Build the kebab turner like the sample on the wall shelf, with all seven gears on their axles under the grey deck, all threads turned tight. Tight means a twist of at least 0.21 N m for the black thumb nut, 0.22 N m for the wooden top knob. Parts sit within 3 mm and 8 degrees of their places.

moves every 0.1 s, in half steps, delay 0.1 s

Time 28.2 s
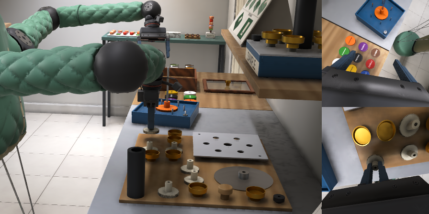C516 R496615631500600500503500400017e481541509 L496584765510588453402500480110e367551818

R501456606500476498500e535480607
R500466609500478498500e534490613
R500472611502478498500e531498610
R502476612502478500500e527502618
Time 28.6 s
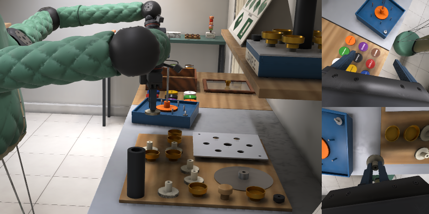C516 R497607653501600500520500402017e487537531 L496584765509587452402500481110e368551818

R502482612502478500500e523504619
R500492609500476500500
R502506600500476498500
R501522569502480500500
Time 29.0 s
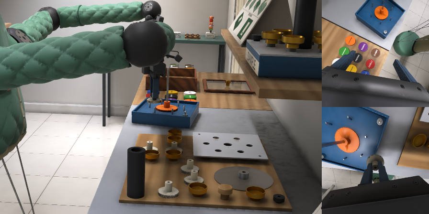C516 R498604677500600500537500407017e490538553 L496584765509587452402500481110e368551818

R500530536502484500500
R500522510
hold
R496498497500500500500
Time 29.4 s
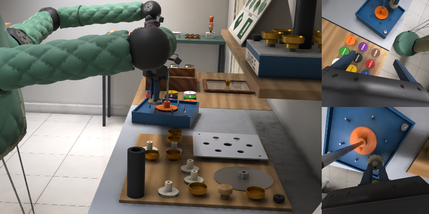C516 R498610685500600500545500411017e491542558 L496584765509587452402500481110e368551818

R496496499
R498498500
R498502498
R497508495
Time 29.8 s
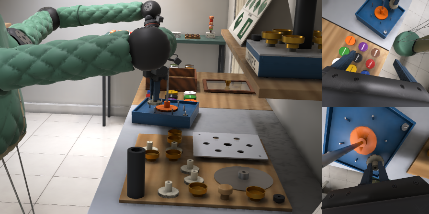C516 R498610685500600500545500411017e491542558 L496584765509587452402500480110e368551818

R497512495
R496512497
R498512500
R498510500
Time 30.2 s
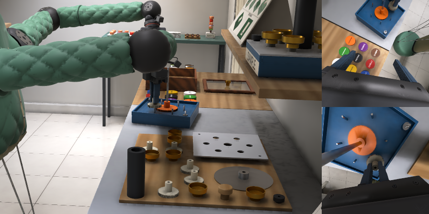C516 R498613684500600500545500411017e492544558 L496584765509587452402500480110e368551818

R498508498
hold
hold
R498504500
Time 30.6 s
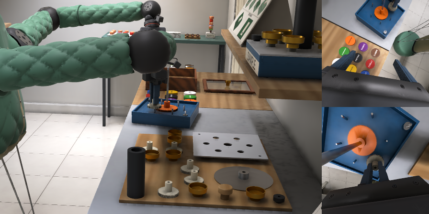C516 R498613684500600500545500411017e492544558 L496584765509587452402500480110e368551818

R498500502
R496498501
R492496497
R493496495
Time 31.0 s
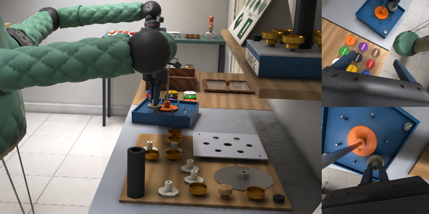C516 R498613685500600500545500411017e492544559 L496584765509587452402500481110e368551818

R495496493
R499496494
R501498496
R502498498
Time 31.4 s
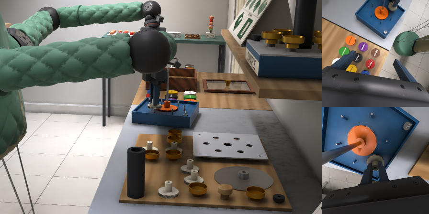C516 R498613684500600501545500411017e492544558 L496584765510587452402500480110e368551818

R502498502
R497496504
R491496503
R490496498
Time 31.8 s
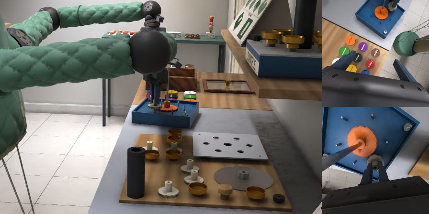C516 R498613685500600500545500411017e492544559 L496584765509587452402500480110e368551818

R490498496
R493498493
R495498491
R497498493
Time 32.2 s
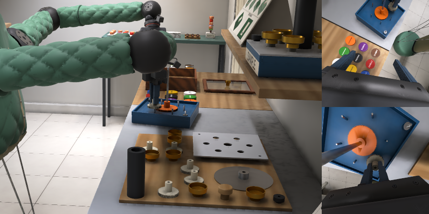C516 R498613684501600501545500411017e492544558 L496584765509587452402500480110e368551818

R500500500
R500504502
R500508502
R498510500
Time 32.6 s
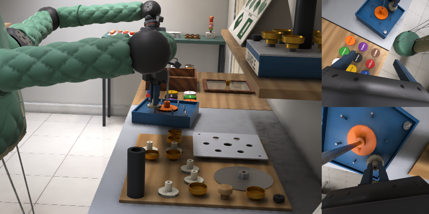C516 R498613684500600500545500411017e492544558 L496584765509587452402500480110e368551818

hold
hold
R498504498
R496500497
R499498496
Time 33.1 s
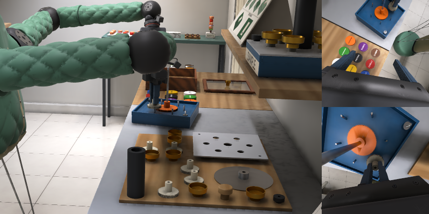C516 R498613684500600500545500411017e492544558 L496584765509587452402500480110e368551818

R501498496
R502498498
R502498500
R499498504
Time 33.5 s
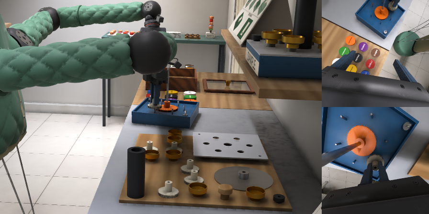C516 R498613684500600500545500411017e492544558 L496584765509587452402500480110e368551818

R495498505
R492496501
R490496498500500500500
R493498495
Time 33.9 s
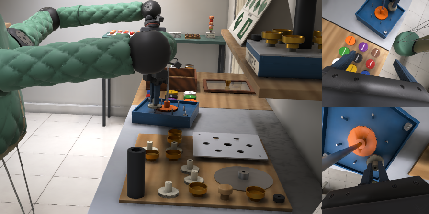C516 R498613685500600500545500411017e492544559 L496584765509587452402500481110e368551818

R493498493
R497498491
R501498492
R505498497
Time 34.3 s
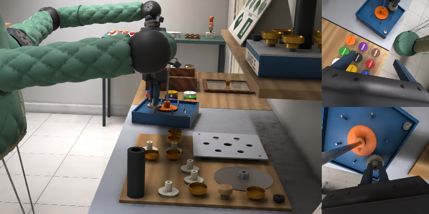C516 R498613684500600500545500411017e492544558 L496584765509587452402500480110e368551818

R504498503e501502520
R501498508
R495498507
R489498502
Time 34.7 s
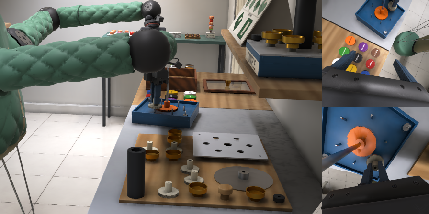C516 R499613685499600500545500411017e492543560 L496584765509587452402500480110e368551818

R488498498
R495498493
R501500492
R503504494
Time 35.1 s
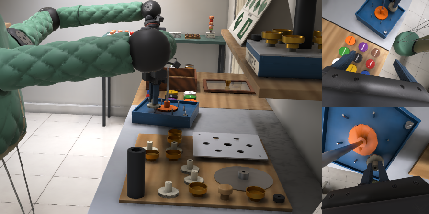C516 R498613685500600500545500411017e492543559 L496584765509587452402500480110e368551818

R500508498
R500510498
hold
hold
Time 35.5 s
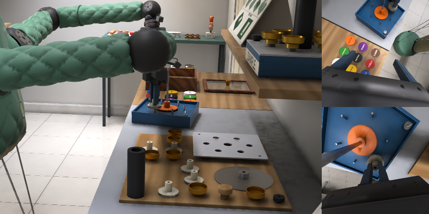C516 R498613685500600500545500411017e492543559 L496584765510587452402500480110e368551818

R500502498
R500496498
R498490498
R496482497
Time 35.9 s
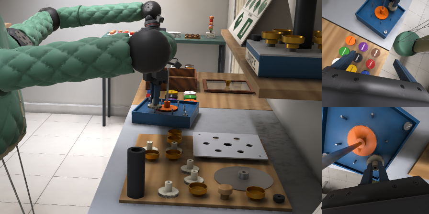C516 R498613685499600500545500411017e492543559 L496585765509587452402500480110e368551818

hold
R496490497
hold
hold
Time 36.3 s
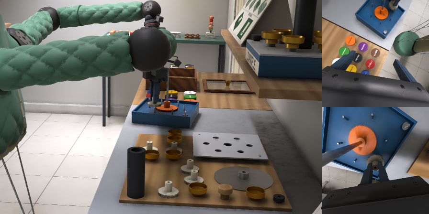C516 R498611684500600500545500411017e491542559 L496584765510587452402500480110e368551818

R500502500
R500506498
R500504498
R500500498
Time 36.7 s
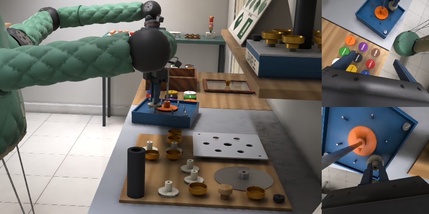C516 R498612684500600500545500411017e492543559 L496584765509587452402500480110e368551818

R498498500500500498500
hold
hold
R498498498
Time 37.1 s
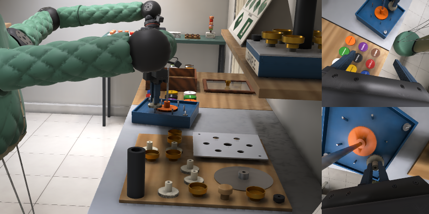C516 R498613685500600500545500411017e492543559 L496584765509587452402500480110e368551818

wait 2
R496498497
hold
R497500495
R498504498
R498508498
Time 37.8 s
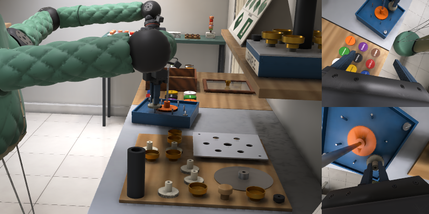C516 R498613684500600500545500411017e492543559 L496584765509587452402500480110e368551818

R498508498
hold
hold
hold
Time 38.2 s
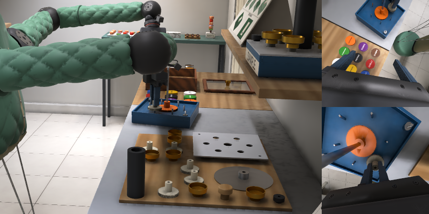C516 R498615684500600500545500411017e492544559 L496584765509587452402500480110e368551818

R496506497
R496516497
R498518498
R498514498
hold
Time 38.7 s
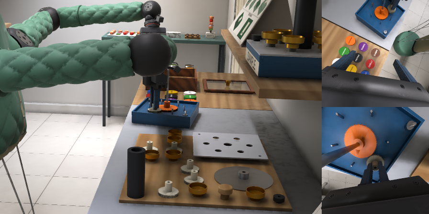C516 R498618684500600500545500411017e492546559 L496584765509587452402500480110e368551818

hold
R496500497500500500521
hold
hold
hold
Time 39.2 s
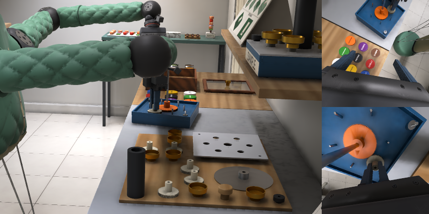C516 R498619684500600500545500411034e492547559 L496584765509587452402500480110e368551818

hold
hold
R498474500500500500506
R499452496500498500500
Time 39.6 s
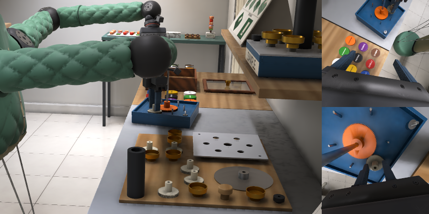C516 R498617684500600500545500411044e492546559 L496584765509587452402500480110e368551818

R497438479500494500500
R497438459500490500500
R497448429500488500500e492478440
R495466404500486500500e489486417
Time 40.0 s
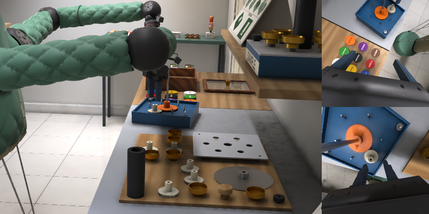C516 R498606676500600500551500414044e490540550 L496584765509587452402500481110e368551818

R495484392500486500500e487498407
R495492392500488500500e485506406
R495498392500488500500e481512404
R496500390500488500500e477512405
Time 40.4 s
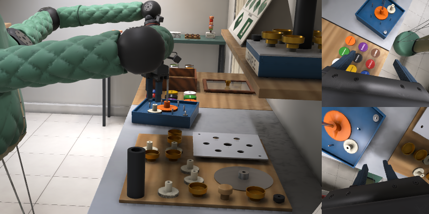C516 R497604654501600501559500419044e486539528 L496584765510587452402500480110e368551818

R495502392500490500500
R496502390498490500500
R496504390498488502500
R496506390500488502500e460516408
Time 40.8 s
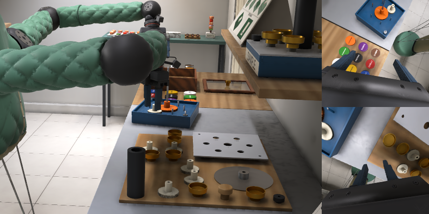C516 R497605631501600500565500424044e479542506 L496584765510587452402500480110e367551818

R496510390500488500500e455518405
R493514393500488500500e453520413
R495524396498488500500e453526417
R497532406498488500500e457526430
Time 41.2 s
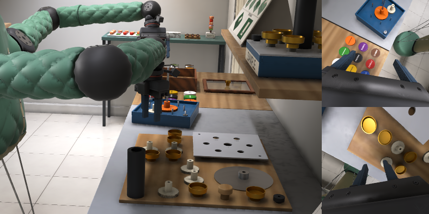C516 R496609609501600501572500430044e468545485 L496584765510587452402500480110e367551818

R497538433500488500500
R496536461500490500500
R496522485
hold
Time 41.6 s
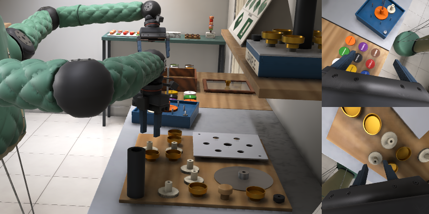C516 R496616599500600500576500435044e463550477 L496584765509587452402500480110e368551818

R498498498
R498498498
hold
hold
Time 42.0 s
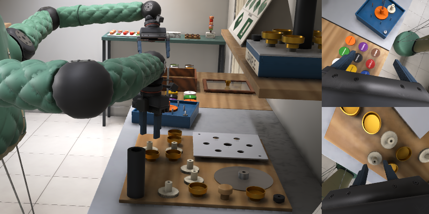C516 R496616599500600500576500435044e463550477 L496584765509587452402500480110e368551818

hold
hold
R498498500
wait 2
R498498498
R498508498
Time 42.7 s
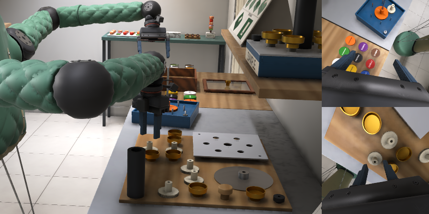C516 R496616599500600500576500435044e463550477 L496584765509587452402500480110e368551818

R498524500500500502500
R498536502
R498538500
R498528498
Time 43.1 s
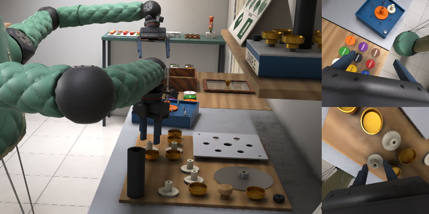C516 R496623599499600500576500435044e464554478 L496584765509587452402500480110e368551818

hold
hold
R498496500
hold
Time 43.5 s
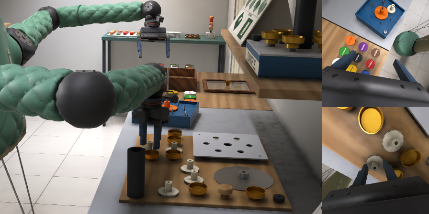C516 R496625599500600500576500435044e464555478 L496584765509587452402500480110e368551818

R498498498500500500460
R498498498500500500460
R498498498500500500460
R498496500500500498471
hold
